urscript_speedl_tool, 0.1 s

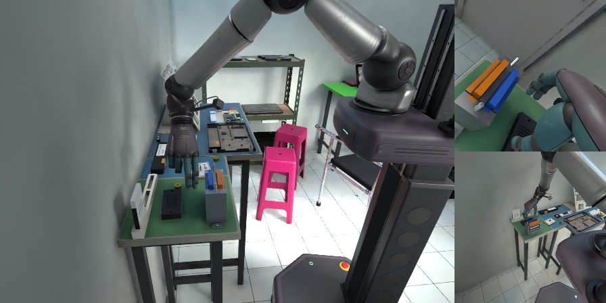R -96 393 605, -4 100 -1, 20 0 -98, 67, tips 15 6 124, 23 87 126, 7 87 125, -10 40 66, -21 39 59. Base. Camera 502, 0 47 88, 100 -1 0

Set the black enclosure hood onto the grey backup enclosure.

speedl(in_tool([-0.039, -0.014, 0.030, -0.03, -0.12, 0.99]), a=5)
rq_move(77)
set_thumb([0.000, 0.000, 0.000])
set_index([0.012, 0.003, 0.000])
set_middle([0.000, 0.000, 0.000])
set_ring([0.000, 0.000, 0.000])
set_little([0.000, 0.000, 0.000])
set_base([0.000, 0.000, 0.00])
